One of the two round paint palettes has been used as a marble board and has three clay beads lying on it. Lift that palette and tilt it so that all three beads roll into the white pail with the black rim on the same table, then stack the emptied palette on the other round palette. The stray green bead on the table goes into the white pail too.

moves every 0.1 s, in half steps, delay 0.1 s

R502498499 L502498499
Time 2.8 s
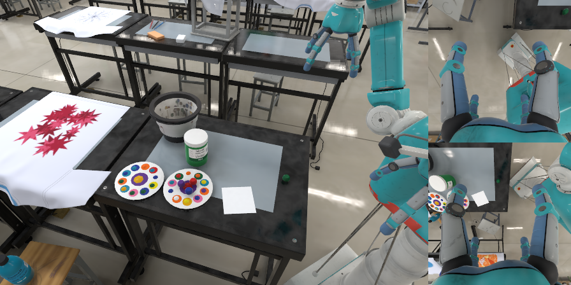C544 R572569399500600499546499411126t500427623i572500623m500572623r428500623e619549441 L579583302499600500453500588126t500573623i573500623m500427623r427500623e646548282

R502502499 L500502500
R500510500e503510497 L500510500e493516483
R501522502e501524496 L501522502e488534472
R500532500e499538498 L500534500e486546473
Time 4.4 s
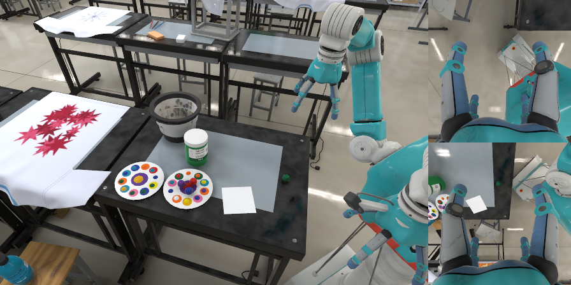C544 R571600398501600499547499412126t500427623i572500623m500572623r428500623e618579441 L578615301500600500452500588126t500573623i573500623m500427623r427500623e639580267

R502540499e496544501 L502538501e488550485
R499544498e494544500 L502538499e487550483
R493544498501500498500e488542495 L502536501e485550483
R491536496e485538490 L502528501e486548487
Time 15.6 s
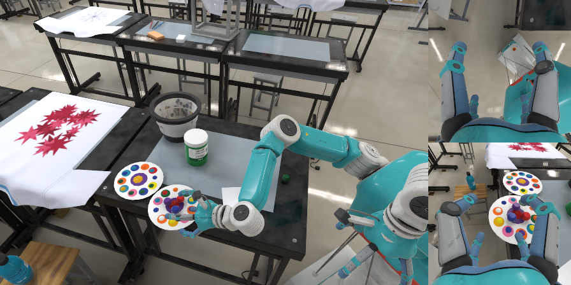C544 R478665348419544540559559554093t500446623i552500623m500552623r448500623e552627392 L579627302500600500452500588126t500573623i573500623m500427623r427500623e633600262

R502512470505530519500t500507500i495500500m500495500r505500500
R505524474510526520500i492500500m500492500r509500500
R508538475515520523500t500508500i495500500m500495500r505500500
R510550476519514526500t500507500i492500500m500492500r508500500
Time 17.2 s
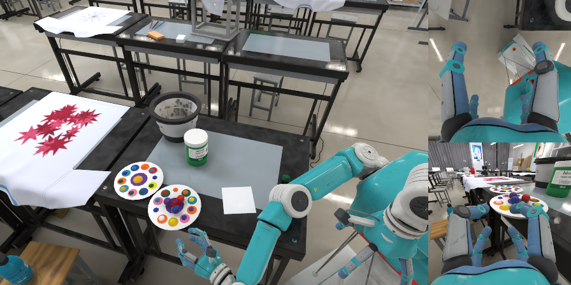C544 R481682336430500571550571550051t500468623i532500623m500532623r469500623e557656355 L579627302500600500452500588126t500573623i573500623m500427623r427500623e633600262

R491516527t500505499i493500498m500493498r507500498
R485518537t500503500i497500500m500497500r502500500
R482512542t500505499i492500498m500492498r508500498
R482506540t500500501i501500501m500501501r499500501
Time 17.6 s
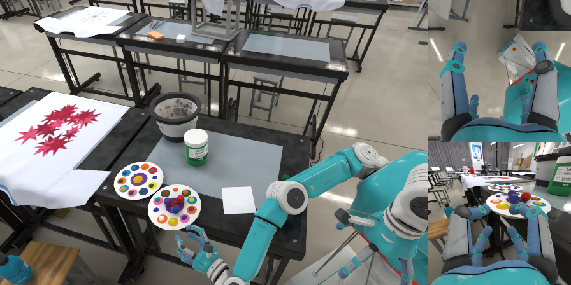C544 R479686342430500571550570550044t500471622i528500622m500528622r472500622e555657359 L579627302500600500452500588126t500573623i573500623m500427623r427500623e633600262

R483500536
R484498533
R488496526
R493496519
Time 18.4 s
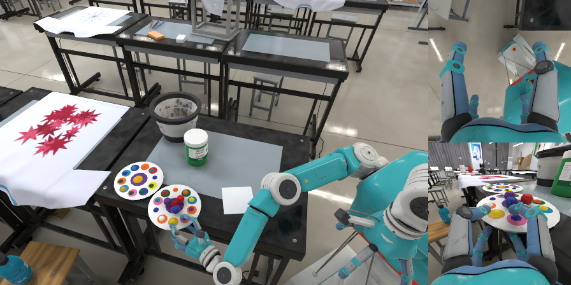C544 R474687351430500571550571549042t500471623i529500623m500526622r471500623e552656365 L579627301500600500452500588126t500573623i573500623m500427623r427500623e633600262

Ri495500500m500497501r505500500
Rt500506500i495500500m500497501r505500500
Rt500506500i495500500m500496501r505500500
Rt500505500i495500500m500496500r505500500
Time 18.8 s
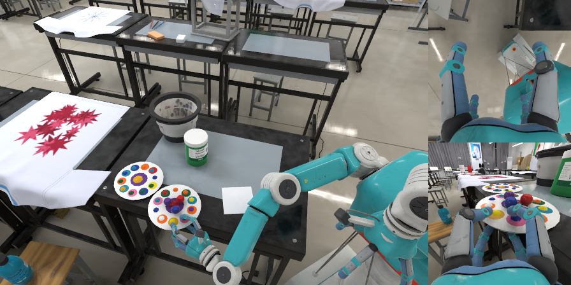C544 R474687351430500571551571549033t500476623i525500623m500522623r475500623e552656365 L579627302500600500452500588126t500573623i573500623m500427623r427500623e633600262

Rt500505500i495500500m500495500r505500500
Rt500505500i495500500m500495500r505500500
Rt500505500i495500500m500499500r505500500
Rt500505500i495500500m500501500r505500500
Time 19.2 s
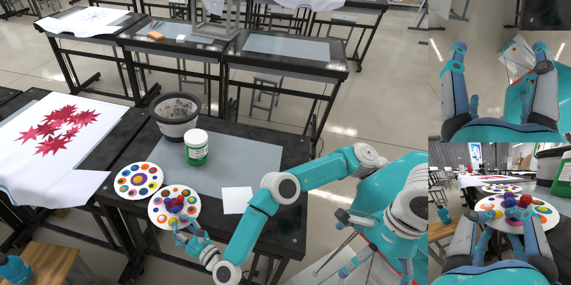C544 R473687352430500571551570550022t500482623i520500623m500518623r480500623e552656366 L579627302500600500452500588126t500573623i573500623m500427623r427500623e633600262

Rt500502500i495500500r505500500
Rt500500499i495500500r500500499
Ri494500499r500500499
Rt500507497i493500496m500492497r510500496
Rt500516492i480500487m500478488r524500487
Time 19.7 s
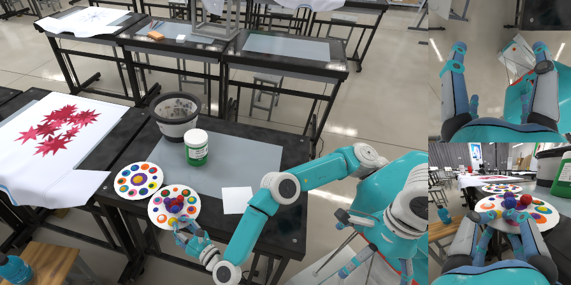C544 R473687352430500571551570550021t500485623i514500624m500519623r482500624e552656366 L579627302500600500452500588126t500573623i573500623m500427623r427500623e633600262

Rt500523486i470500477m500468478r534500477
Rt500524484i468500474m500467476r535500473
Rt500521486i471500478m500471480r532500477
Rt500516491i477500485m500477486r526500484
hold
Rt500516490r527500483
hold
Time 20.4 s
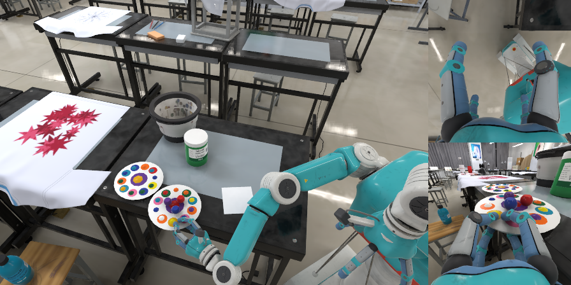C544 R473687352430500571551570550014t500488622i512500622m500516622r485500623e552656366 L579627302500600500452500588126t500573623i573500623m500427623r427500623e633600262

hold
R501492502
R501488502
R502480499
R502474499
R502472501
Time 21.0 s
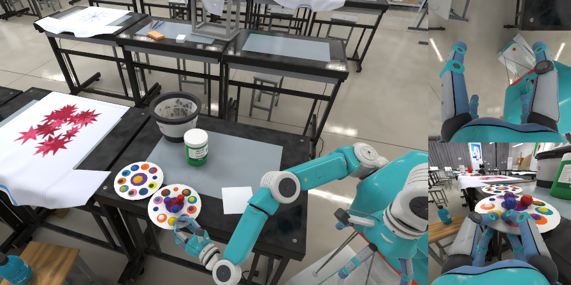C544 R473685352430500571551570550015t500488622i512500622m500516622r485500623e552655366 L579627302500600500452500588126t500573623i573500623m500427623r427500623e633600262

R502474501t500518489i476500484m501475485r528500482
R502480499502500501500t500520487i473500481m501472482r531500479
R502484499t500522484i471500477m501470478r533500475
Rt500523483i469500476m501468476r534500473
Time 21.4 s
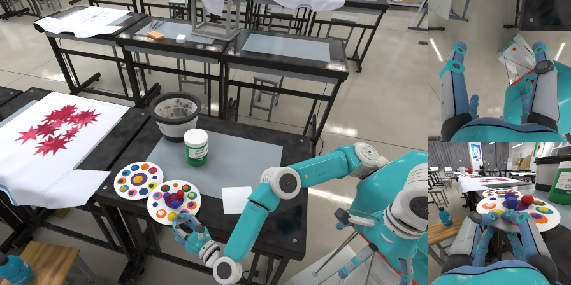C544 R473681352430499571550570550014t500488622i512500622m500516622r485500623e551651367 L579627302500600500452500588126t500573623i573500623m500427623r427500623e633600262

R501494502t500522484i470500477m501468476r534500473
Rm501468476
hold
R502494501
R502490506
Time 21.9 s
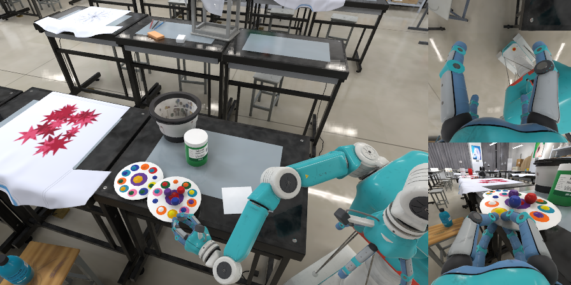C544 R473680352430499571550570550014t500489622i512500622m500516622r485500623e551651367 L579627302500600500452500588126t500573623i573500623m500427623r427500623e633600262

R501482512500500500500m501468477
R502474522m501468477
R504464528499500498500m501468477
R502452539499502498500m501468477
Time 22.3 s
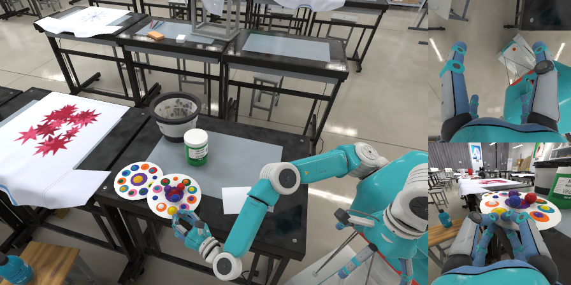C544 R473677354430499571550570550014t500489622i512500622m500516622r485500623e551648370 L579627302500600500452500588126t500573623i573500623m500427623r427500623e633600262

R502444545499502498500m501468477
R502436553499502498500i471501478m502468477
R503430557499502498500m502468476
R504426561499502498500i471501478m502468477
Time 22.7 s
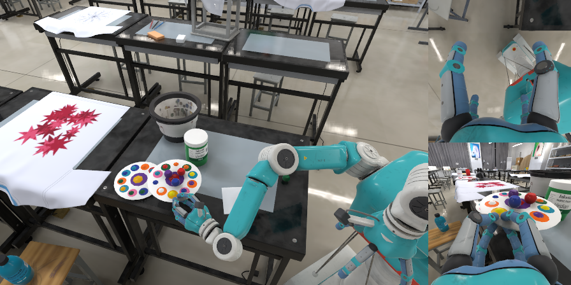C544 R473666364431501572552570549014t500489622i512500622m500516623r485500623e550638380 L579627302500600500452500588126t500573623i573500623m500427623r427500623e633600262

R502428562499502498500i471501478m502468477
R503432563498502499500i471501477m502468476r535501472
R502438568498502499500i470501477m502468476r535501472
R502448574499502498500t501522485i471501478m502468476r535501472e519464561
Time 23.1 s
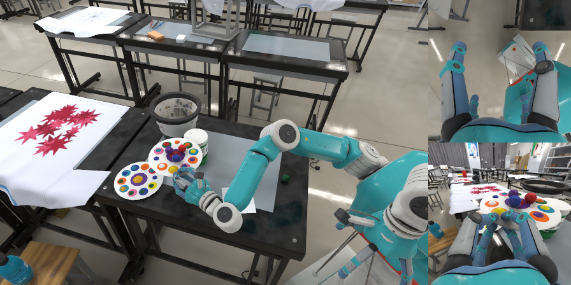C544 R474652377432503573554569547014t500489622i512500622m500516622r485500623e552627394 L579627302500600500452500588126t500573623i573500623m500427623r427500623e633600262

R503456580t501522485i471501478m502468476r535501472
R503466588500504500500i471501478m502468476r535501472
R503474595t501522485i471501478m502468476r535501472
R502482593499504498500t501522485i471501478m502468476r535501472
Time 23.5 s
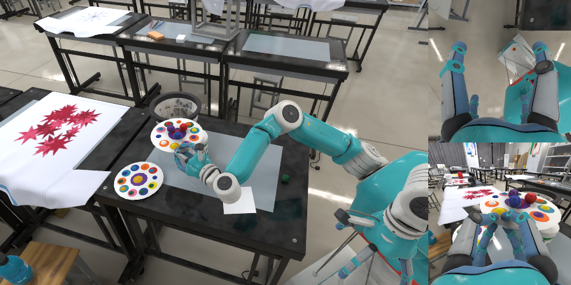C544 R474642395433505574556569546014t500489622i512500622m500516622r485500623e556621409 L579627302500600500452500588126t500573623i573500623m500427623r427500623e633600262

R503484588498504499500t501522485i471501478m502468476r535501472
R503484578493502498500t501522485i471501478m502468476r535501472
R499482566489502497500t501522485i471501478m502468476r535501472
R499478550484502496500t501522485i471501478m502468476r535501472
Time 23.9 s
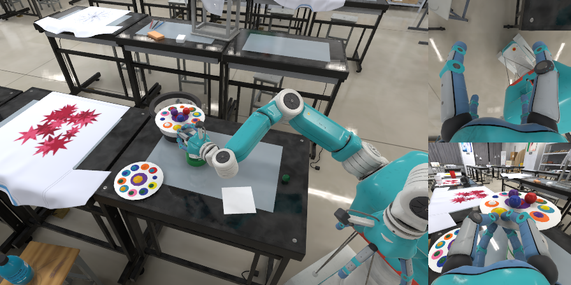C544 R474640414435508576558570543014t500489622i512500622m500516622r485500623e561620423 L579627302500600500452500588126t500573623i573500623m500427623r427500623e633600262

R500476539482502495500t501522485i471501478m503468476r535501472
R499474527479500493500t501522485i471501478m503468476r535501472
R497472519478500494500t501522485i471501478m503468476r535501472
R497472513475500492500t501522484i471501478m503468476r535501471
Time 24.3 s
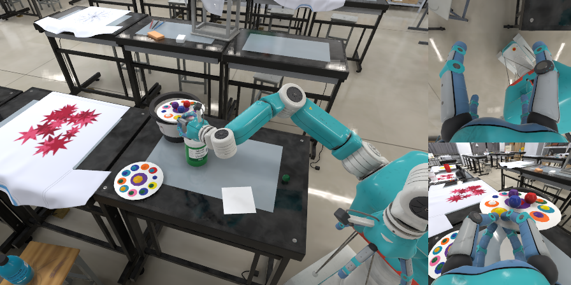C544 R474636423436521574561572532014t500489622i512500622m500516622r485500623e564620430 L579627302500600500452500588126t500573623i573500623m500427623r427500623e633600262

R497472511475500492500t501522484i471502478m503468476r535501471
R497472513475500492500t501522485i471502479m503468476r535501472e508486500
R497472513476500494500t501522485i471502479m503468476r535501472
R499474511480500495500t501522485i471502479m503468476r535501472
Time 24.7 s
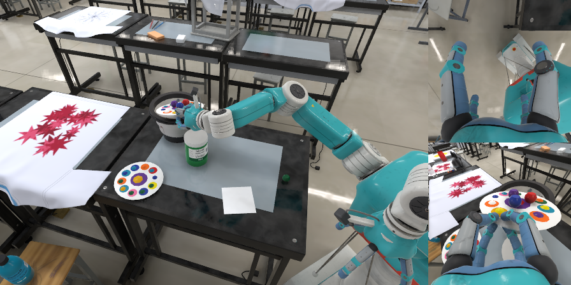C544 R473631426438539568566573518014t500489622i512500622m500516622r485500623e566618430 L579627302500600500452500588126t500573623i573500623m500427623r427500623e633600262

R498480509484498494500t501522485i471502478m503468476r535502472
R500484506486500495500t501522485i472502479m503468476r535502472
R502486506491500496500t501522485i472502480m503468476r535502472
R502490506496500499500t501522485i472502480m503468476r535502472
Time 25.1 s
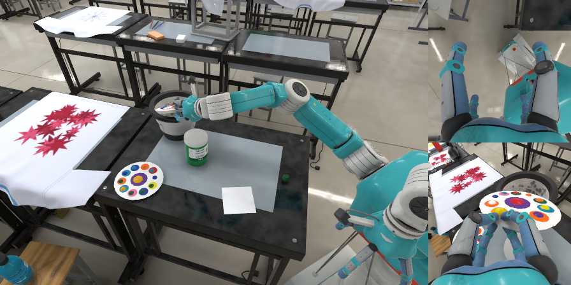C544 R472628427440551562569572508014t500489622i512500622m500516622r485500623e566616430 L579627302500600500452500588126t500573623i573500623m500427623r427500623e633600262

R501494504498500501500t501522485i472502480m503468476r535502472
Rt501522485i472502480m503468476r535502472
Rt501522485i472502480m503468476r535502472
Rt501522485i472502480m503468476r535502472
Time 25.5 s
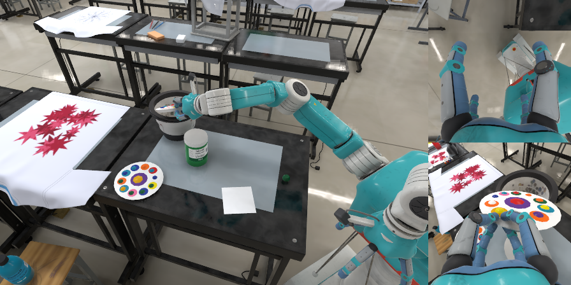C544 R472627428440552561569572506014t500489622i512500622m500516622r485500623e566616430 L579627302500600500452500588126t500573623i573500623m500427623r427500623e633600262

Rt501522485i472502480m503468476r535502472
Rt501522485i472502480m503468476r535502472
Rt501521485i472502480m503468476r535502472
Rt501521485i472502480m503468476r535502472
Rt501521485i472502480m503468476r535502472
Rt501521485i472502480m503468476r535502472
R498500494502498501500t501521485i472502480m503468475r535502471
R492504486507494504500t501521485i472502480m503468475r535502471
R485510475515490508500t501521485i472502480m503468475r535502471
R480514466522486511500t501521485i472502480m503468475r535502471
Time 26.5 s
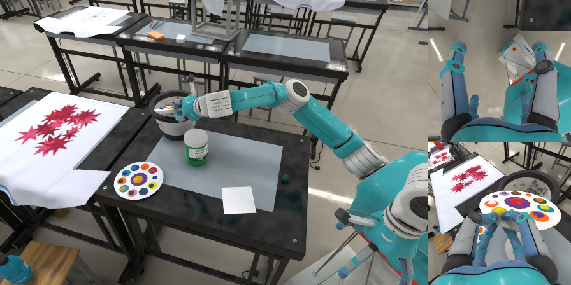C544 R471628426438550561568572510014t500489622i512500622m500516622r485500623e566617429 L579627302500600500452500588126t500573623i573500623m500427623r427500623e633600262

R478516456522482511500t501521485i472502480m503468475r535502471
R473518447520478511500t501519488i475502484m504470479r532502475
R470520436515474510500t501515491i481503489m504476484r527502481
R469522424508470508500t501515491i480503488m504476484r527502481
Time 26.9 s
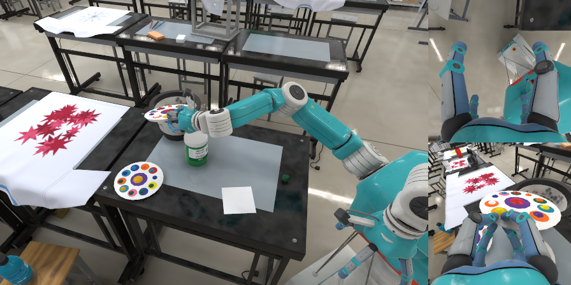C544 R465631417427535559560574529014t500489622i512500622m500516622r485500623e564618428 L579627302500600500452500588126t500573623i573500623m500427623r427500623e633600262

R467520418504468505500t501515491i479503487m504475483r527503481
R466520414501468504500t501515491i479503488m504475484r527503482e485502469
R469526417501470504500t501515491i479503488m504475484r527503482
R473534422501472504500t501516490i478503486m504473482r528502480
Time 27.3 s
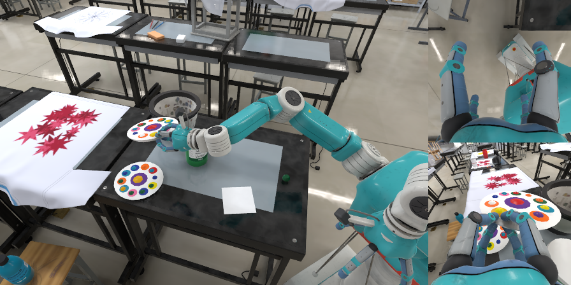C544 R457637399414530542548575545014t500489622i512500622m500516622r485500623e560620422 L579627302500600500452500588126t500573623i573500623m500427623r427500623e633600262

R477552440501480504500t501515491i479503487m504475483r527503481
R482568455501488502500t501515491i479503487m504475483r527503481
R486582464t501515491i479503487m504475483r527503481
R490588472t501515491i479503487m504475483r527503481
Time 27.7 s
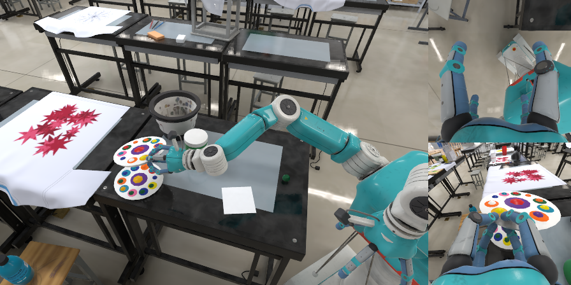C544 R451648385408528528539576553014t500489622i512500622m500516622r485500623e556624416 L579627302500600500452500588126t500573623i573500623m500427623r427500623e633600262

R492584479t501515491i479503487m504475483r527503481e480534472
R496572485t501515491i479503487m504475483r527503481e485528475
R499552490t501515491i479503487m505475483r527503481e489522482
R499538496t501515491i479503487m505474483r527503481
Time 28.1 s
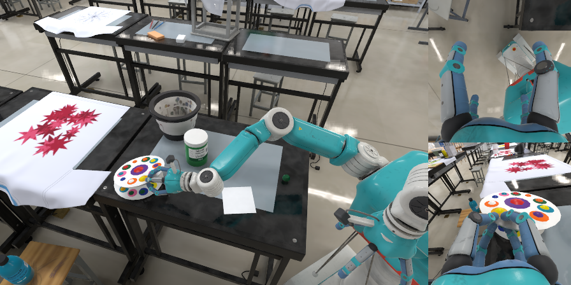C544 R449667379408527528538576553014t500489622i512500622m500516622r485500623e552631410 L579627302500600500452500588126t500573623i573500623m500427623r427500623e633600262

R500522500t501515491i479503487m505474483r527503481
R502512499t501515491i479503487m505474483r527503481
R502502499t501515491i479503487m505474483r527503481
Rt501515491i479503487m505474483r527503481
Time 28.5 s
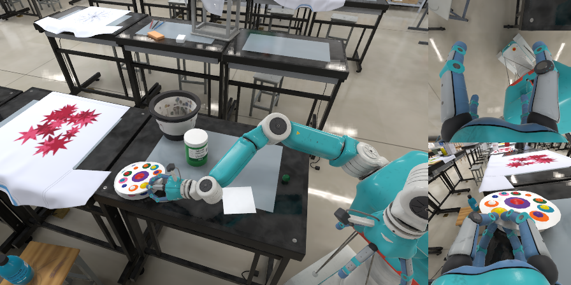C544 R448673379408527528538576553014t500489622i512500622m500516623r485500623e550634409 L579627302500600500452500588126t500573623i573500623m500427623r427500623e633600262

Rt501515491i479503487m505474483r527503481
Rt501515491i479503487m505474483r527503481
Rt501511493i484502491m502480488r521502487
Rt500504498i494501497m501493497r508501496
Rt500499500i501500500m500501500r499500500
R502498501499500498500t500498500i502500500m500502500r498500500
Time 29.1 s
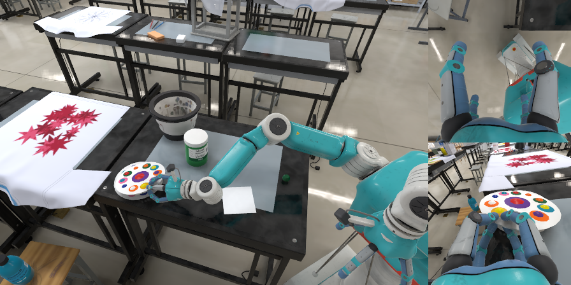C544 R449673379408527528538576553015t500488622i512500622m500517623r485500623e550635409 L579627302500600500452500588126t500573623i573500623m500427623r427500623e633600262

R501498502t500500499i501500500m500500499r499500500
R499502504502500491500t500499500i501500500m500500499r499500500
R497508505502498485500t500496500i504500500m500502499r496500500
R493510506503498481500t500488501i514500500m500511500r489500500
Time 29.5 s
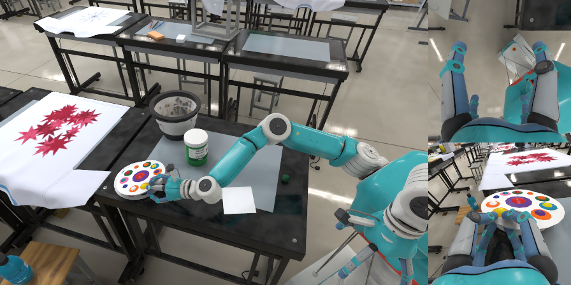C544 R448674379409530528541574553019t500487622i514500623m500519623r484500623e550635408 L579627302500600500452500588126t500573623i573500623m500427623r427500623e633600262

R491514506504498476500t500494501i508500500m500506500r496500500
R491514506501496475500t500489501i511500500m500510500r491500500
R493510506500496477500t500495500i505500500m500504500r496500500
R493504506499498482500t500491500i508500500m500507500r492500500
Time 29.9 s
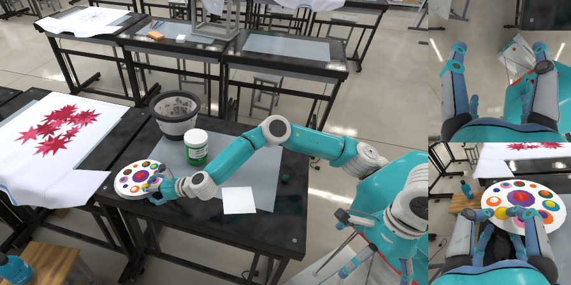C544 R447678380415545527552565555036t500478623i524500623m500527623r477500623e550635407 L579627302500600500452500588126t500573623i573500623m500427623r427500623e633600262

R495500504500500485500t500496500i504500500m500503500r496500500
R495498504499500488500t500493500i507500501m500509501r493500500
R495496504497500490500m500509501
R495496504495500491500t500494500i506500500m500514501r494500500
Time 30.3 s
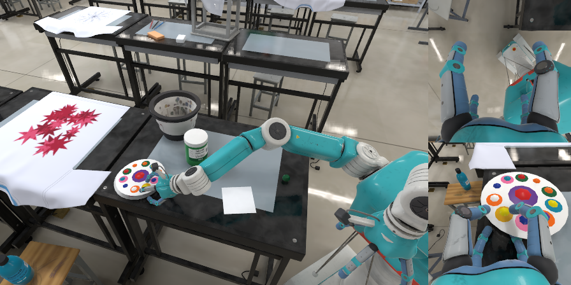C544 R445679381421555526559559556047t500469623i530500623m500530622r470500623e549636404 L579627302500600500452500588126t500573623i573500623m500427623r427500623e633600262

R495498504497500490500i504500500m500513501
R495498505497500490500t500495500i505500500m500516500r494500500
R495498505497500490500i504500500m500516500
R493498506497502488500t500495500i506500500m500519500r494500500
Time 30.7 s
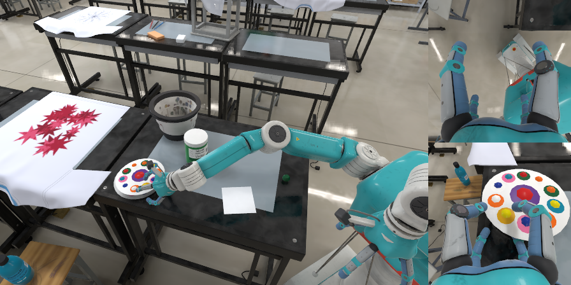C544 R444679381425562524563556554060t500463623i536500623m500537622r464500623e549638402 L579627302500600500452500588126t500573623i573500623m500427623r427500623e633600262

R493500506497502488500t500496500m500518500
R497500503495500491500t500495500i506500500m500520499r495500500
R501500502496500493500t500496500m500519499r496500500
R508500498498500494500t500496500i504500500m500521499r496500500
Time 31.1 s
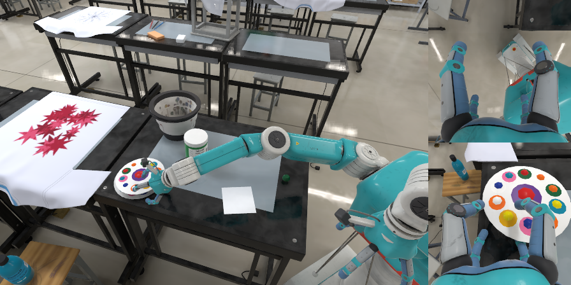C544 R443678381430568522568552552073t500458623i542500623m500544622r458500623e548640397 L579627301500600500452500588126t500573623i573500623m500427623r427500623e633600262

R516500491499500496500t500496500i504500500m500521499r496500500
R523496485m500520499
R525482485m500506500
R529458484m500488501
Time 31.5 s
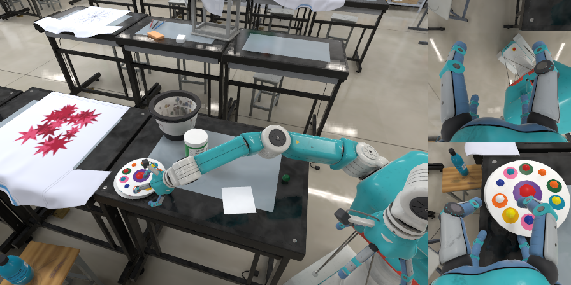C544 R446679379433571522569550552096t500453623i546500623m500563622r454500623e548638398 L579627302500600500452500588126t500573623i573500623m500427623r427500623e633600262

R529446484m500483501
R522452488
R514464490
R507480496
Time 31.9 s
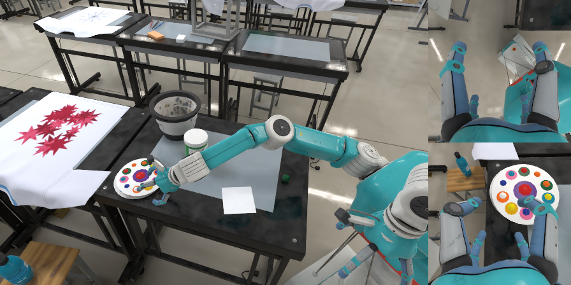C544 R451670376432570522569550552084t500453623i547500623m500550623r453500623e550631402 L579627302500600500452500588126t500573623i573500623m500427623r427500623e633600262

hold
hold
R511490503499494498500m500499500
R524480506499488496500t500502500i494500499m500493500r506500499
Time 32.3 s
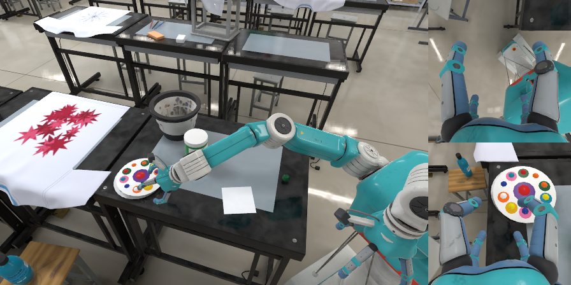C544 R452667375432570522569550552082t500453623i547500623m500548623r453500623e551630401 L579627302500600500452500588126t500573623i573500623m500427623r427500623e633600262

R543466513501478496500t500501500i499500500m500498500r501500500
R556458516501470496500t500504500i492500500m500492500r508500500e532464580
R563452518500464494500t500510499i485500498m500485498r515500498
R567448517500462492500t500502500i497500500m500497500r503500500
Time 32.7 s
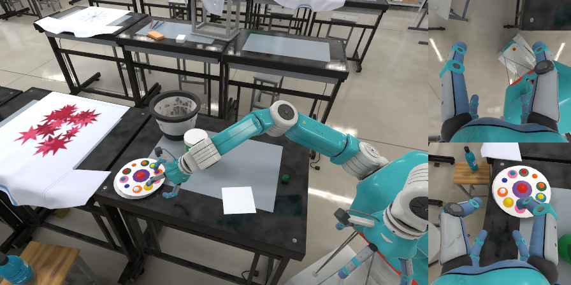C544 R460662377432572511562548562077t500454623i544500623m500544623r456500623e555625414 L579627302500600500452500588126t500573623i573500623m500427623r427500623e633600262

R567448517500462492500t500500501i503500500m500503500r497500500
R565448518500462492500t500499501i505500501m500505501r494500501
R565448518500462492500t500501500
R567450517502464491500t500501499r501500500
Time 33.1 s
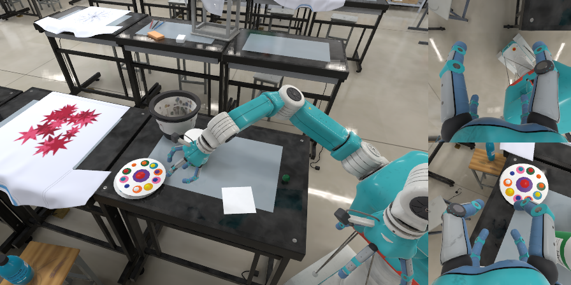C544 R474651380436576492544545578070t500458623i540500623m500541623r460500623e564622431 L579627302500600500452500588126t500573623i573500623m500427623r427500623e633600262

R567460517502464493500t500504499i494500499m500493499r507500499
R565472518502462493500t500502500i499500500m500498500r502500500
R565490519505462495500t500504500i494500500m500495500r505500500
R565502518507462496500t500500501i500500501m500500501r499500500
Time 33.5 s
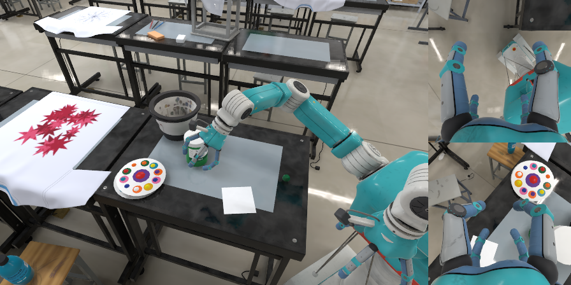C544 R488644384445580477523542588063t500461623i538500623m500537622r463500623e571622441 L579627302500600500452500588126t500573623i573500623m500427623r427500623e633600262

R565512518507462496500i501500500m500501500r498500500
R565514518508462498500t500499500i502500500r498500500
R567516517510464497500m500501500
R566516515509464495500t500501500
